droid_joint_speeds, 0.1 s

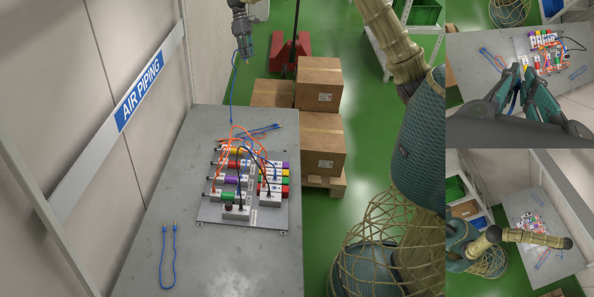R joints 148 16 -31 78 19 -89 0, 694 -555 442, -16 41 -90, 65 73 22, 13. Torso joints 716. Base. Camera 865 861 1078, -2 -77 -64, -100 6 -4

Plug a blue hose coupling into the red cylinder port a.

[0.00, 0.00, 0.00, 0.00, 0.00, 0.00, 0.00, 1.00, 0.000, 0.000, 0.000, 0.00]
